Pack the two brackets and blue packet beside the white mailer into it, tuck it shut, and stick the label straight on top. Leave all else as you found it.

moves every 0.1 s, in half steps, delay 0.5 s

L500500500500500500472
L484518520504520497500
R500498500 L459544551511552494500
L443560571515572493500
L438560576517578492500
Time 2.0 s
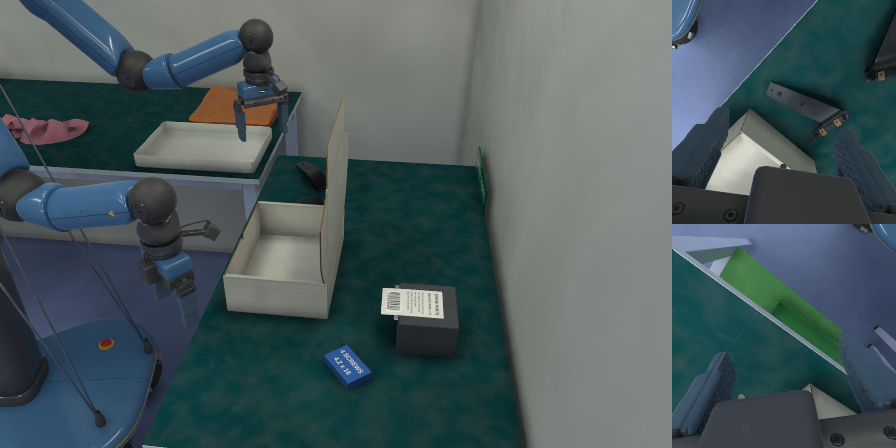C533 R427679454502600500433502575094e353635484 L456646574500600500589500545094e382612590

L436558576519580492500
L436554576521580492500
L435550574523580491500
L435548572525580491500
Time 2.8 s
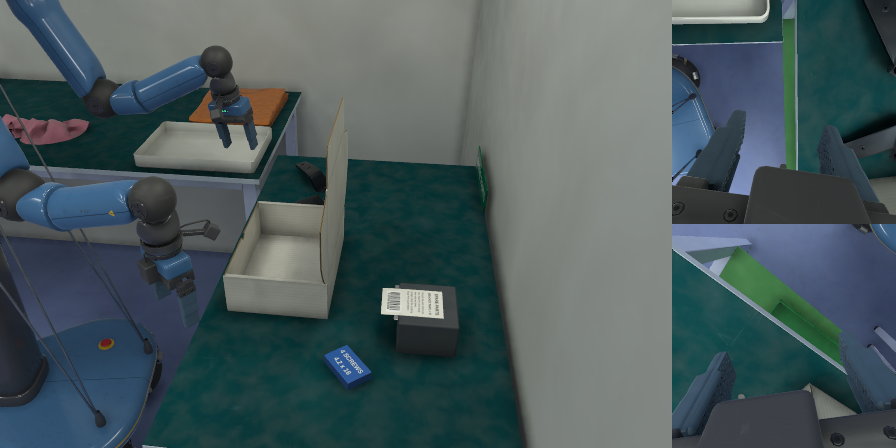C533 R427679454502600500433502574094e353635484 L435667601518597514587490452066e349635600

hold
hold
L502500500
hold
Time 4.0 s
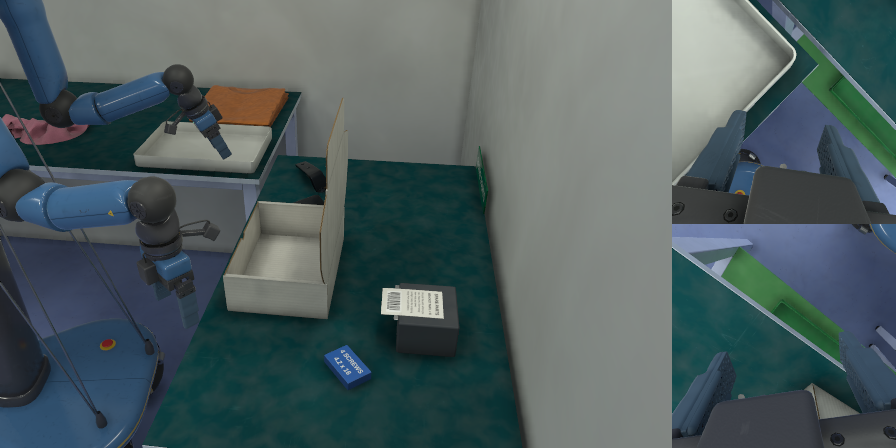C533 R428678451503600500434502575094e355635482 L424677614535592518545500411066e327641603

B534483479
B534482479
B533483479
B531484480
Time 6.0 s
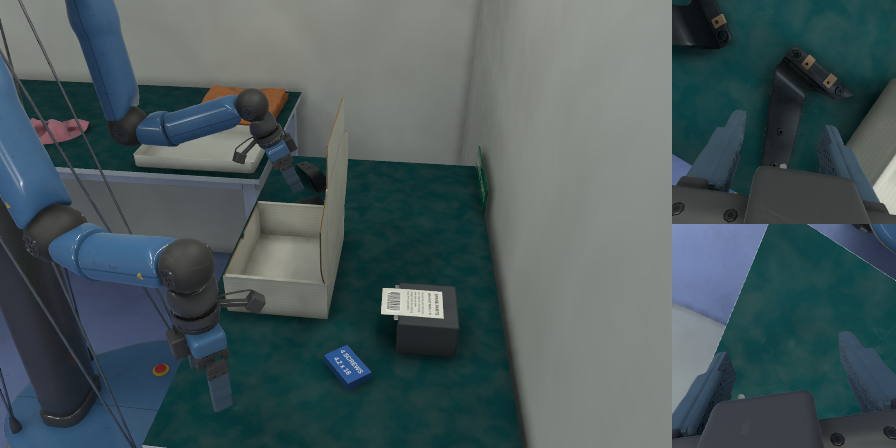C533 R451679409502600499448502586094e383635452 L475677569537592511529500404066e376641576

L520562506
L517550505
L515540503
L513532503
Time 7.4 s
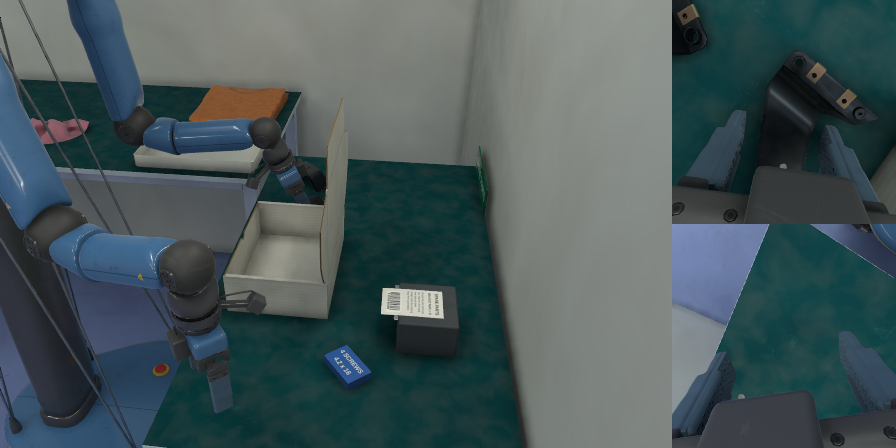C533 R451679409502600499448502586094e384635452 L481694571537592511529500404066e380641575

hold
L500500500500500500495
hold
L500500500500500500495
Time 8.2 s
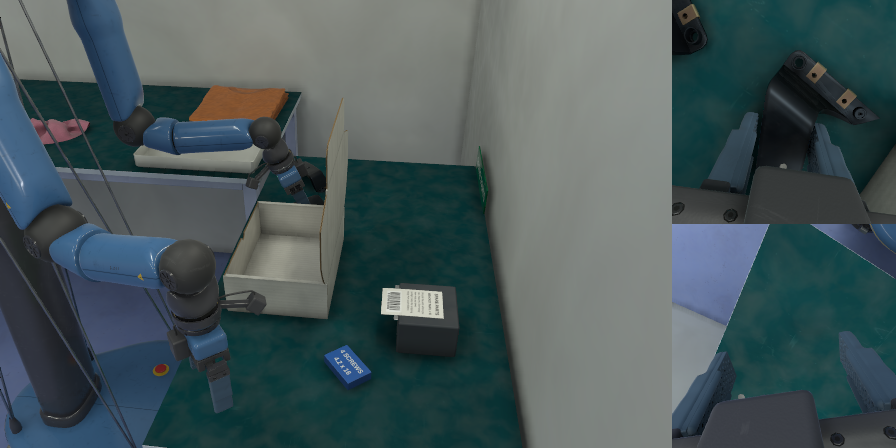C533 R451679409502600499448502586094e384635452 L481694571537592511529500404046e380641575

L500494500
L500472500500500500495
L500448500
L504430497500494500500
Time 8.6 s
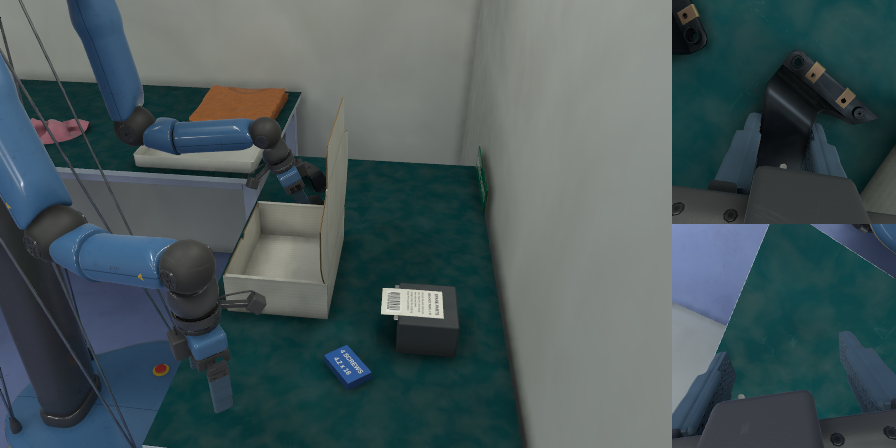C533 R451679409502600499448502586094e384635452 L481694571537592511529500404040e380641575

L507422493500490500500
L509424482500490500500
L509432472500492500500
L505442456
L501454443500502500500
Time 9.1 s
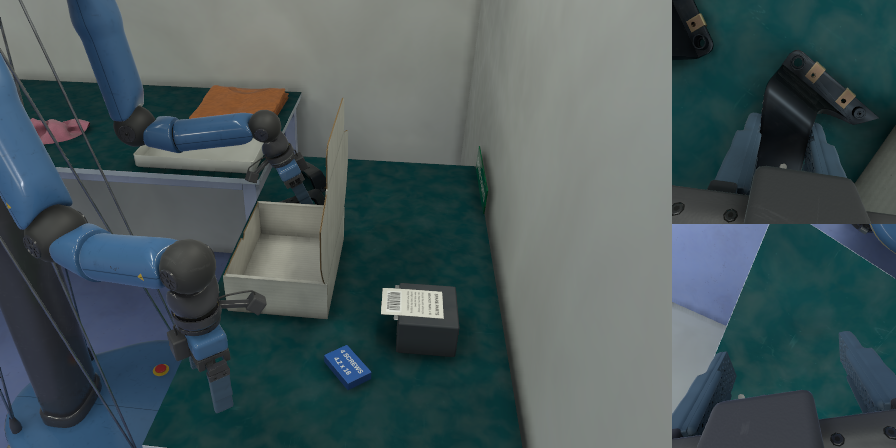C533 R451679409502600499448502586094e384635452 L481686571537592512530500404040e381641575

L498466431500506500500
L496478421500506500500
L495490413498506500500
L491502408498506500500
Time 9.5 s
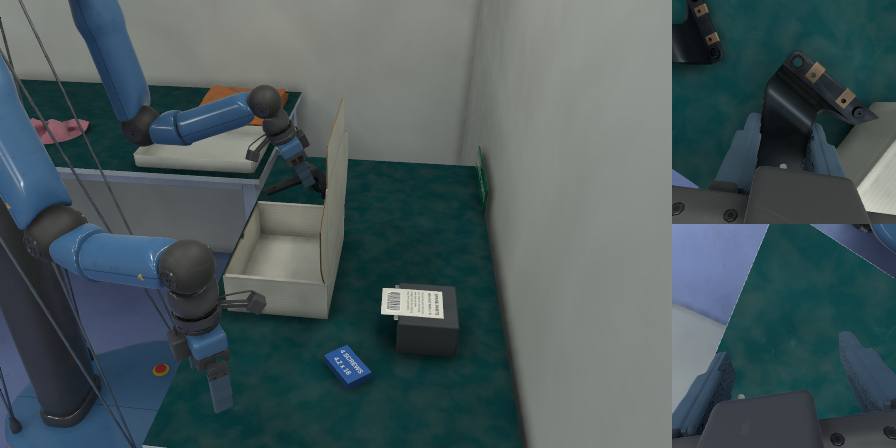C533 R451679409502600499448502586094e384635452 L482670566537592514536500407040e387640573

L489512404
L488518409500502500500
L492512442
hold
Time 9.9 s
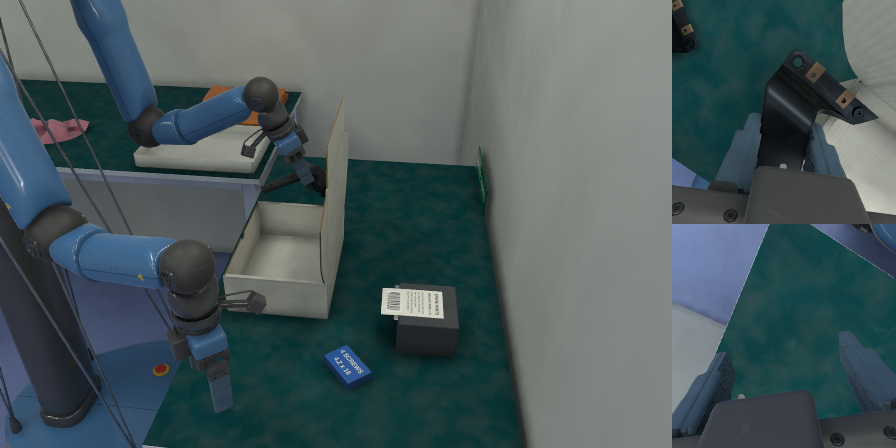C533 R451679409502600499448502586094e384635452 L482664549537592513533500405040e391638568

hold
hold
hold
hold
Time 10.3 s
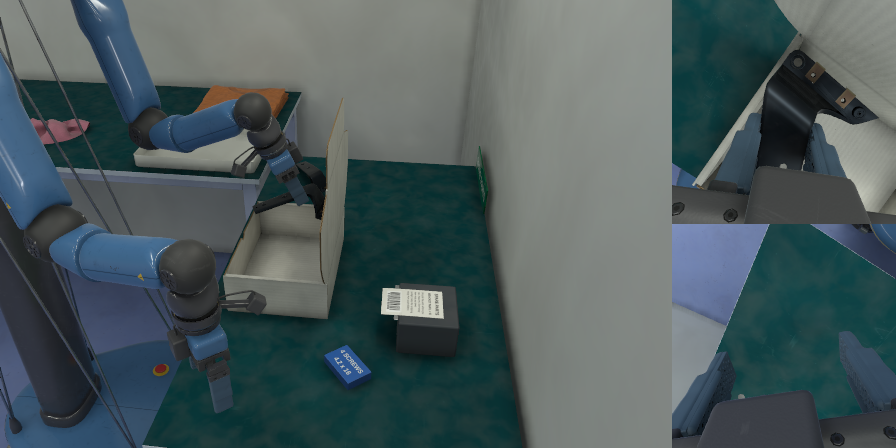C533 R451679409502600499448502586094e384635452 L480667530537592512530501405040e393637562

L511532496
L520564496
L514574497500502500500
L506574499
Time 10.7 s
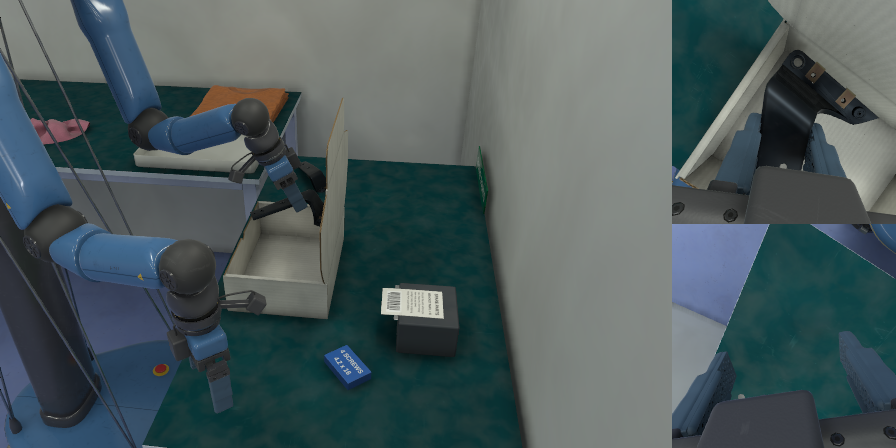C533 R451678409502600499448502586094e384635452 L479667529537592512530500405040e393637562

L500566502
L498554502
L498544500
L498534500
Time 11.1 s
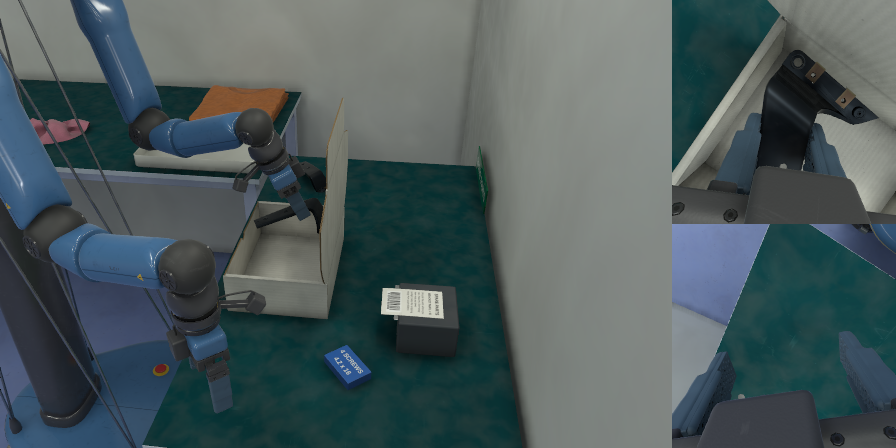C533 R451679409502600499448502586094e384635452 L482676528537592512530500405040e393637562

L500518500
hold
hold
L498500500
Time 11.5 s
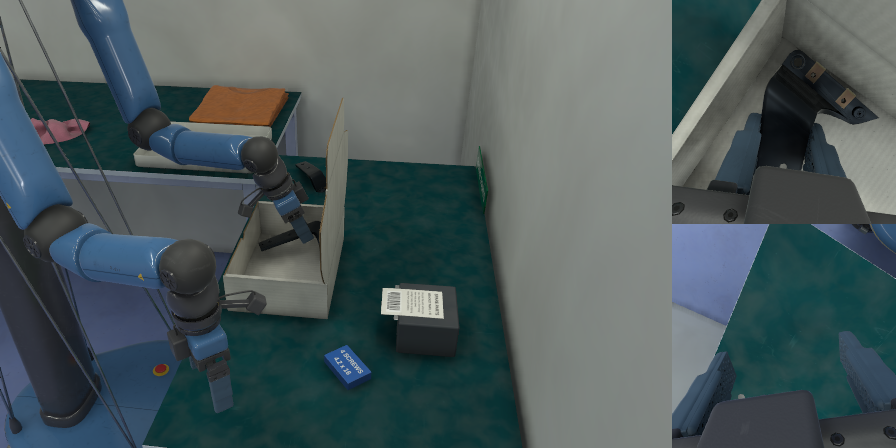C533 R451679409502600499448502586094e384635452 L482690528537592512530500404040e392637563

L498500500500500500518
hold
hold
hold
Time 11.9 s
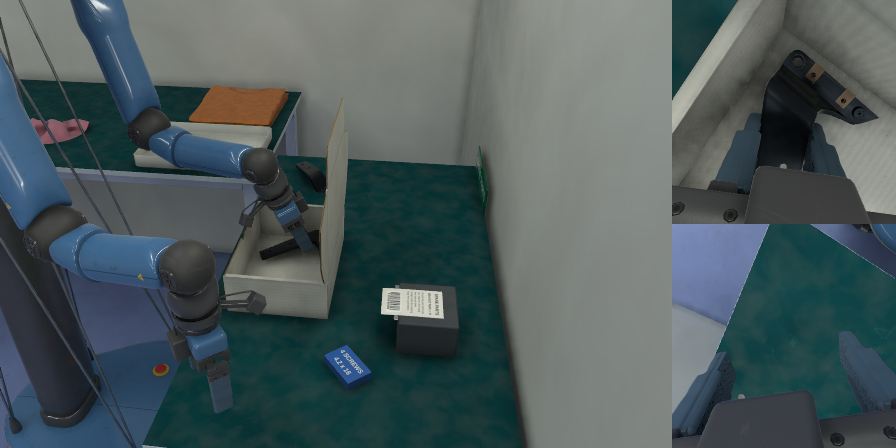C533 R451679409502600499448502586094e384635452 L482693528537592512530500404040e392637563

hold
hold
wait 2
L498472498
L496444499
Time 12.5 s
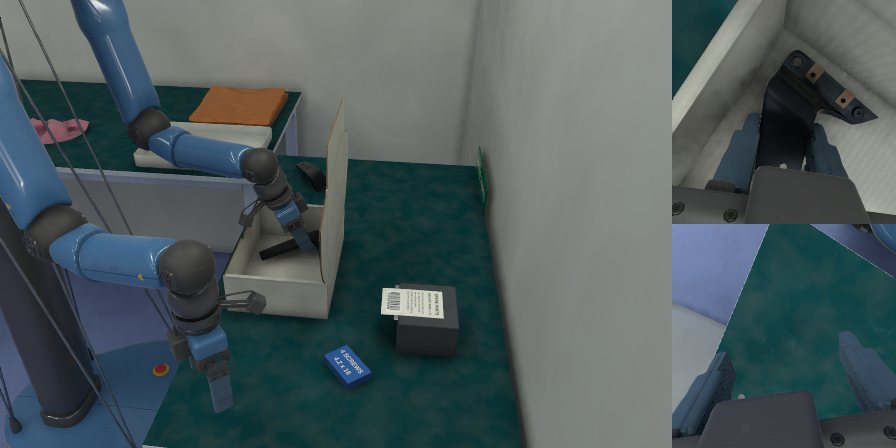C533 R451679409502600499448502586094e384635452 L482693528537592512530500404056e392637563

L496436499
L496438501
L496438503500502502500
L498444511501506504500
L501456536502518508500
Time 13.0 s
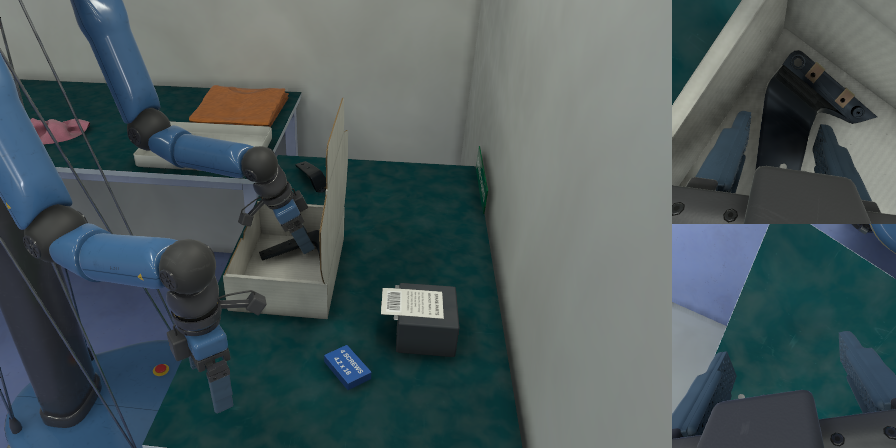C533 R451679409502600499448502586094e384635452 L482689528537592512530500404058e392638563

L504470560500530512500
L505484576498538513500
L505492585498544511500
L502498591498546509500
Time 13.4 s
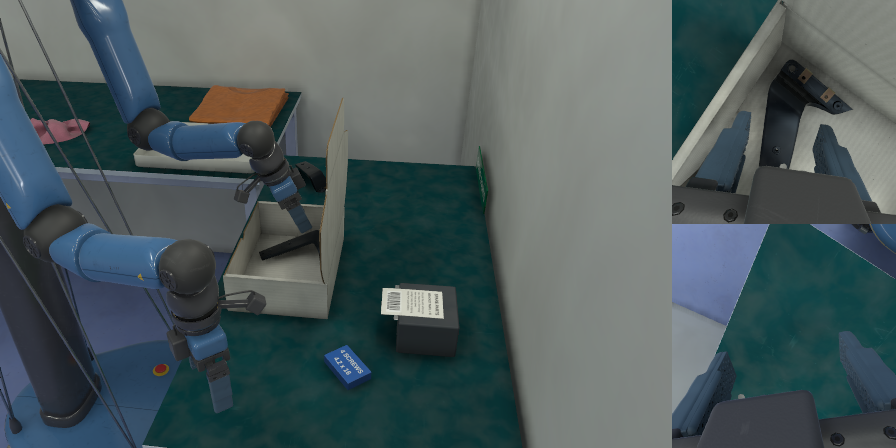C533 R451679409502600499448502586094e384635452 L481675529537592511528500404058e393637563

L503504595497548507500
L502510600495550505500
L501512604495552503500
L501514608495554503500
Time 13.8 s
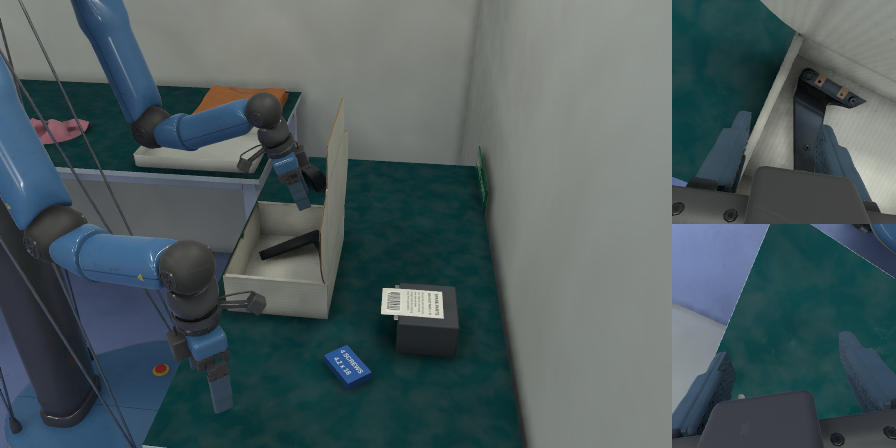C533 R451679409502600500448502586094e384635452 L482670543531595502504501400058e393638569

L500514608495554503500
L498514611496554499500
L498512611495554497500
L496510611494552493500
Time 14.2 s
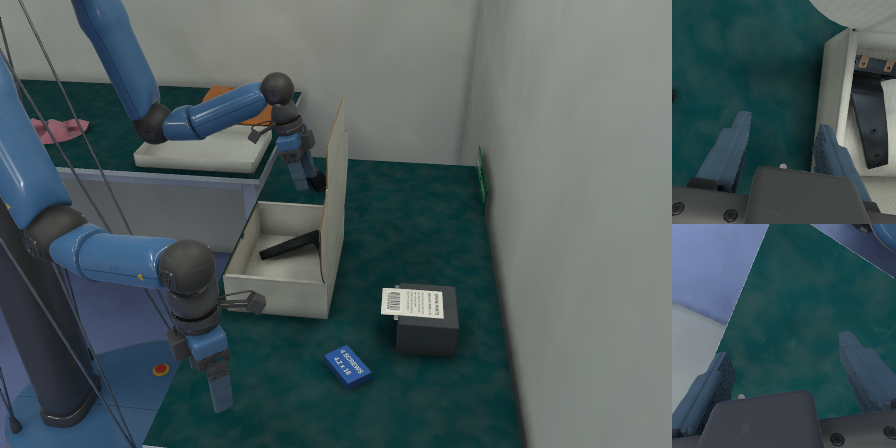C533 R451679409502600500448502586094e384635452 L483671564524596488467497406058e393638577

L494506611496552489500
L492504612495552487500
L494504603495546485500
L497502564498528488500
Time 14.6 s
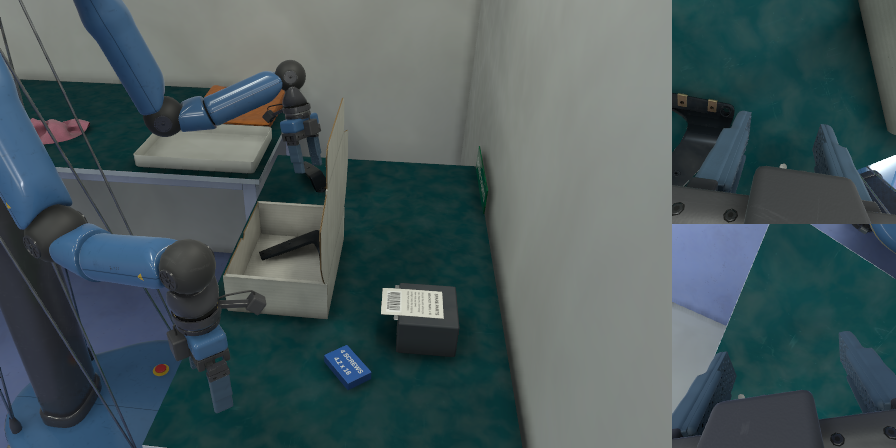C533 R451679409502600500448502586094e384635452 L483674589516596475432492428058e399636585

hold
L498498498
L499498496502500500500
hold
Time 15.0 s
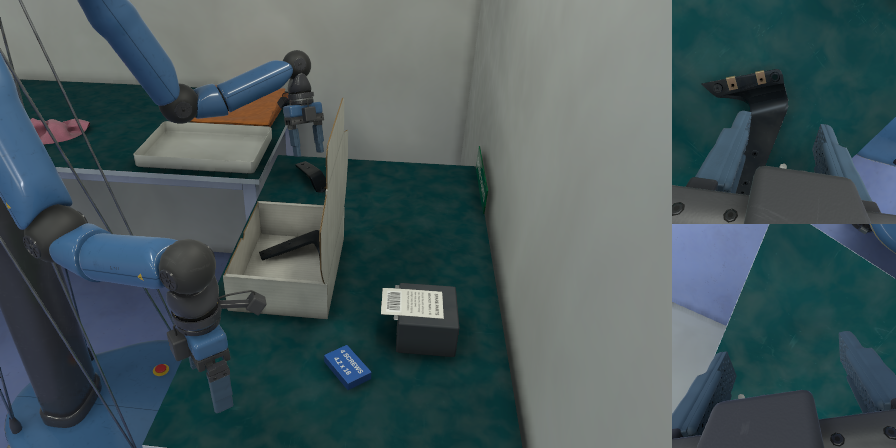C533 R451679409502600500448502586094e384635452 L482676614512593464409496460058e406631598

L500506498500500500508
L502534489500498500500
L506562480500496500500
L508564478
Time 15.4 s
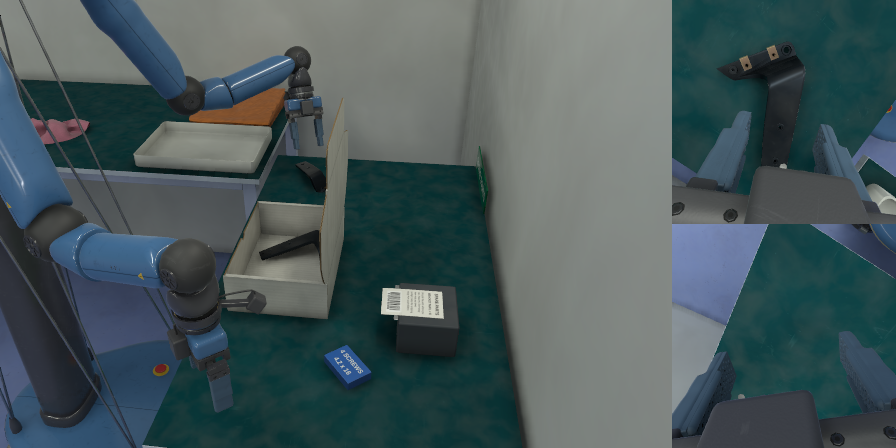C533 R451679409502600499448502586094e384635452 L481676619513592463405500467058e406631599

L508554480
L505544483
L503536487
L503520493
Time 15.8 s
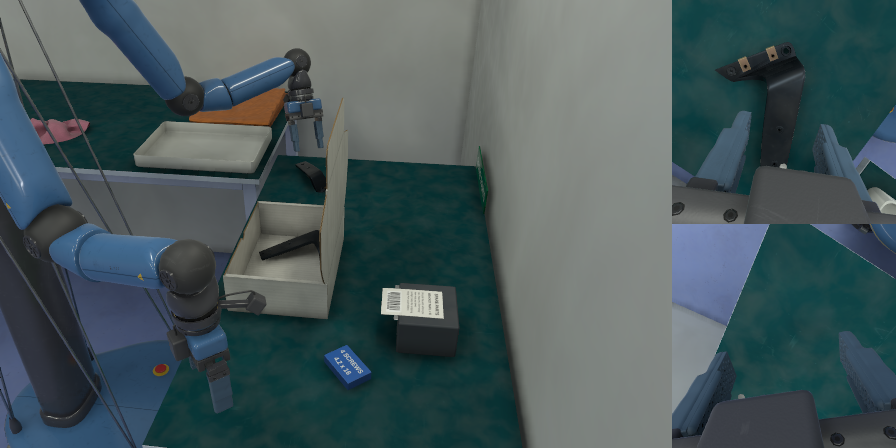C533 R451678409502600499448502586094e384635452 L482681617513592463406500467058e405632598

hold
hold
L500500500500498500500
hold
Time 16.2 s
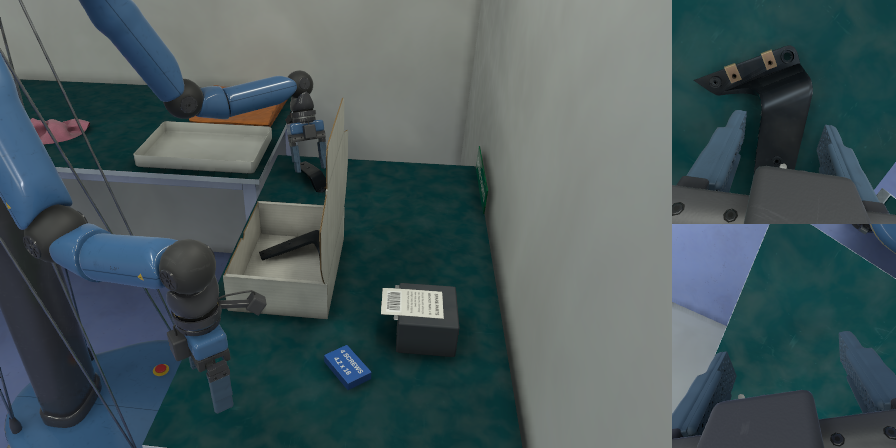C533 R451679409502600499448502586094e384635452 L483693613513592463406500466066e405632596

L500500500500500500495
hold
L500498500
hold
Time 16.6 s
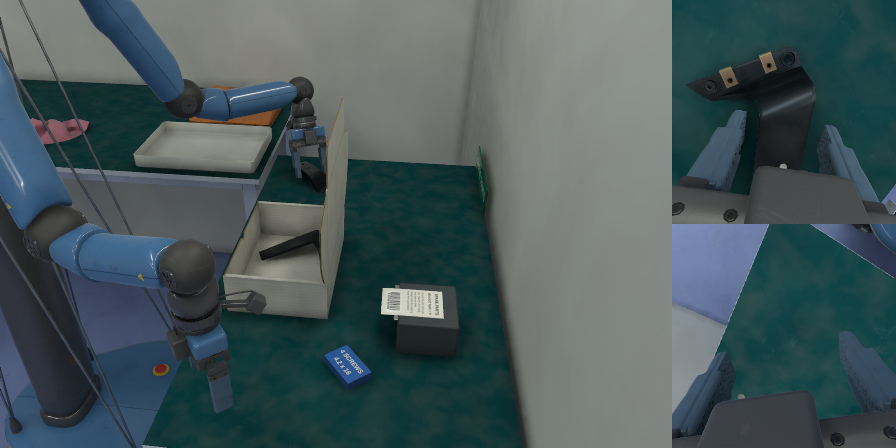C533 R451679409502600499448502586094e384635452 L483695612513592463406500465066e406632596

L498500500500500500495
L498500500500500500495
L500498500500500500495
L500498500500500500495
L500500500500500500495
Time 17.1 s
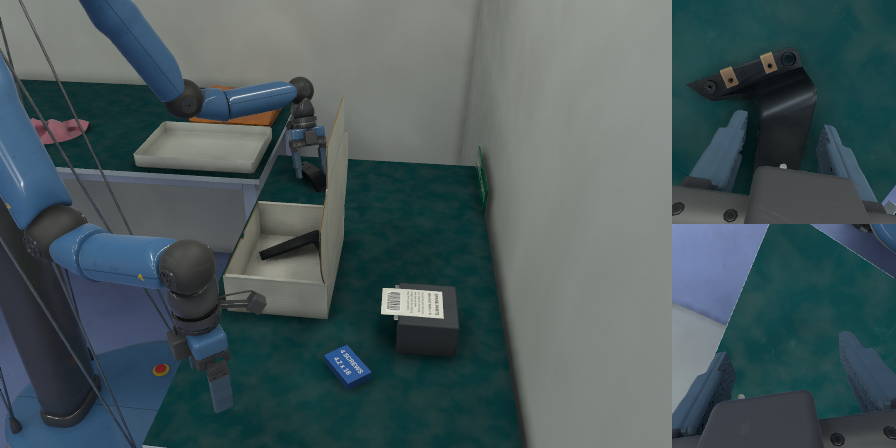C533 R451679409502600499448502586094e384635452 L484694612513592463406500465061e406632596

L500500500500500500495
L500500500500500500495
L500500500500500500495
L500498500500500500495
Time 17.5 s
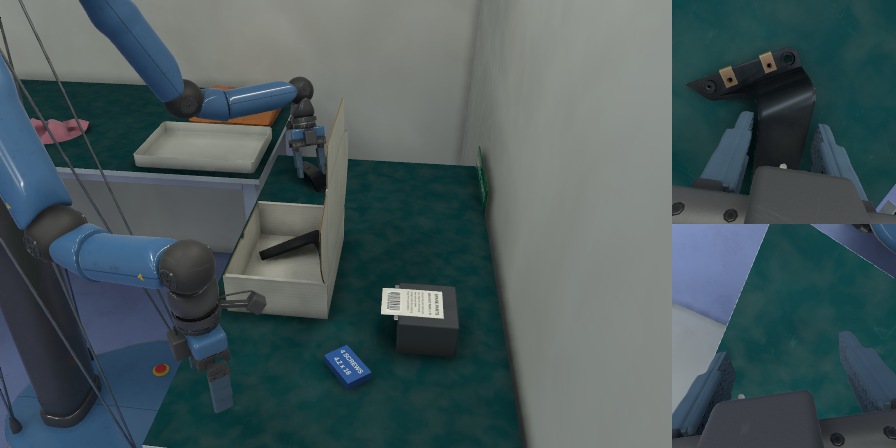C533 R451679409502600499448502586094e384635452 L483694612513592463406500465051e405632596

L500498500500500500495
hold
L500500500500500500495
L499482494
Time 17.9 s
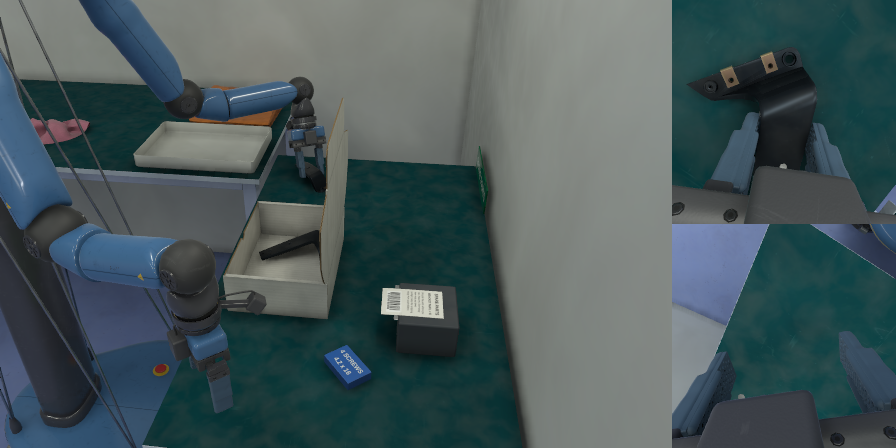C533 R451679409502600499448502586094e384635452 L483695612513592463406500465041e406632596

L499452484500498500500
L501440457500494500500
L502448420500492500500
L501458396500488500500
L502462389498486500500
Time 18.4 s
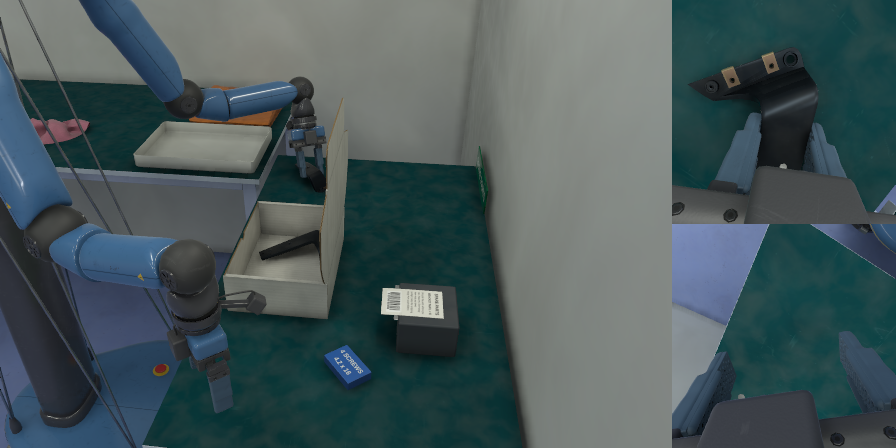C533 R451679409502600499448502586094e384635452 L483694612513592463406500465040e405632596

L500462392498486500500
L499460394498486500500
L495458395498484498500
L489452396498482498500
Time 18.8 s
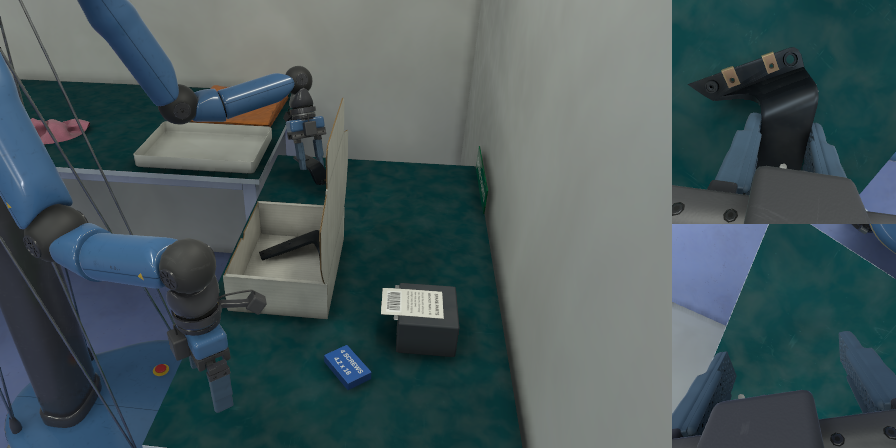C533 R451678409502600499448502586094e384635452 L484683600515592465408500460040e400635588

L483456397500482500500
L483466395500482500500
L484478391498480500500
L486488389498480500500
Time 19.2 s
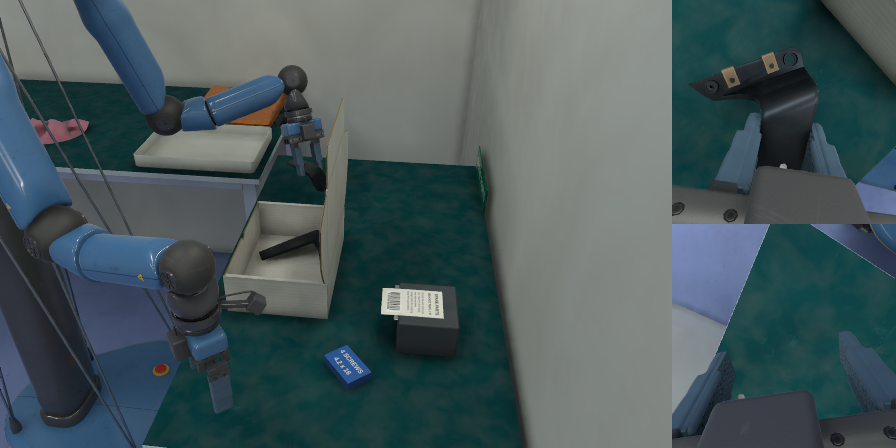C533 R451679409502600499448502586094e384635452 L484674575519592467413500450040e395638581

L488496390498482500500
L490500390498484500500
L489502388500484500500
L491502387500484500500
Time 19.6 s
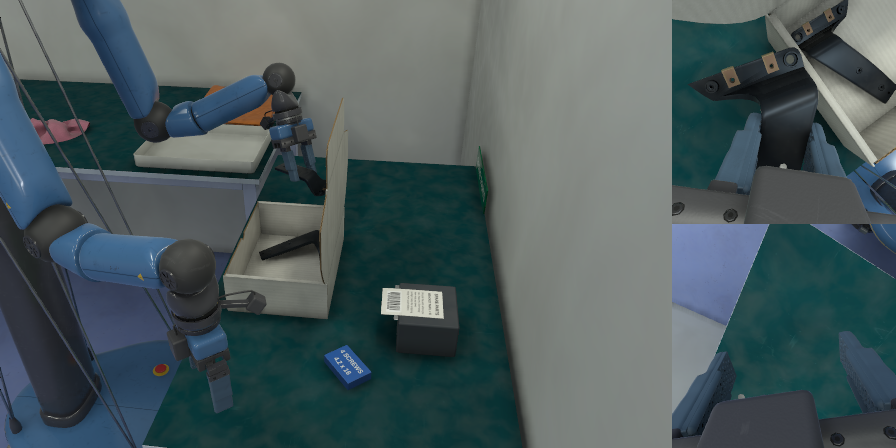C533 R451679409502600499448502586094e384635452 L480665552525592470422501438040e391639574

L491504387498484500500
L491506387498484500500
L491506387498484500500
L491506387500484500500
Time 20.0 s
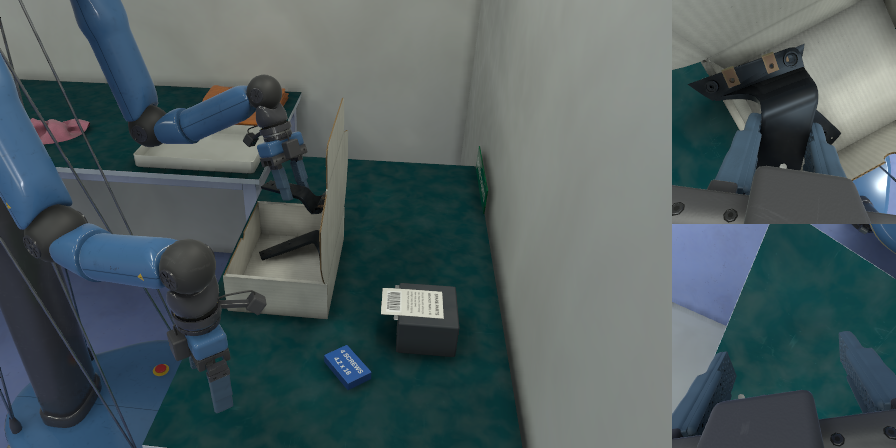C533 R451679409502600499448502586094e384635452 L477665527528592474431500427040e391638568

L493506414500488498500
L496502462
hold
L501498504
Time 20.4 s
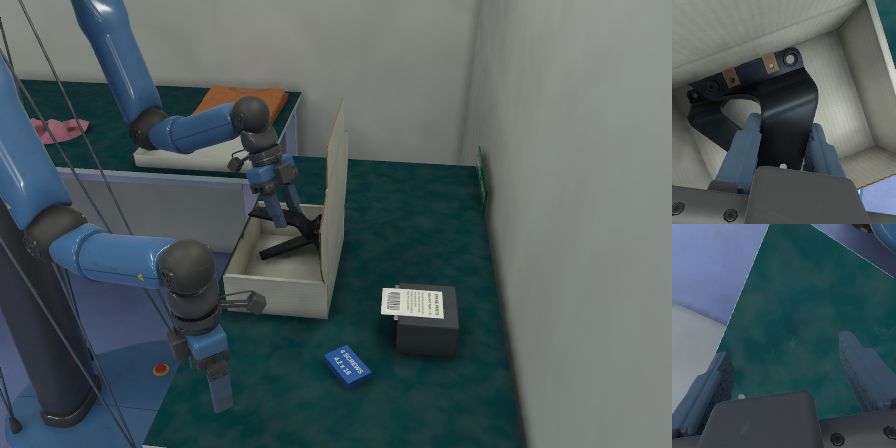C533 R451679409502600499448502586094e384635452 L475666502531592477441500419040e396635557

hold
L506516501
L518548500500500502500
L521568502
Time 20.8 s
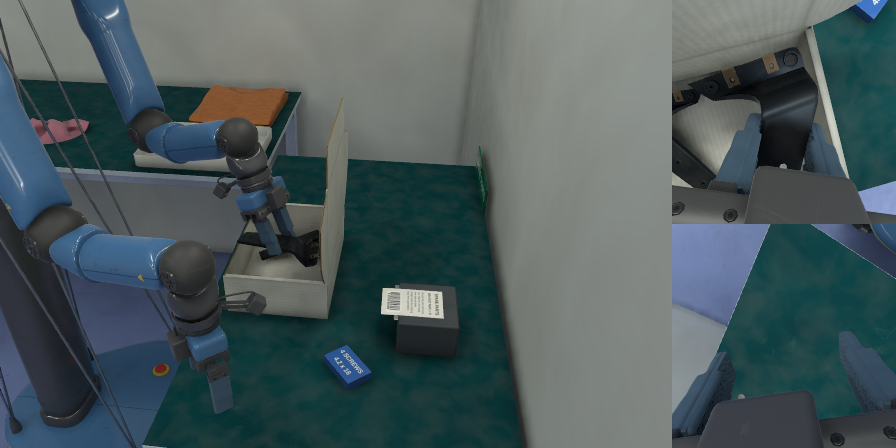C533 R451679409502600500448502586094e384635452 L474667487533592480447501415040e398633551

L511574502
L500570502
L496560501
L498548500
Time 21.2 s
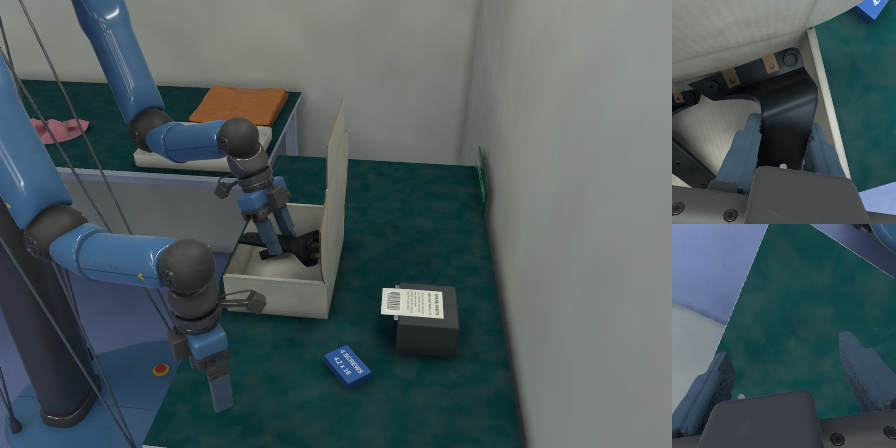C533 R451678409502600499448502586094e384635452 L475670487533592479447500415040e398633551

L498540500
L500526500
L500512500
hold
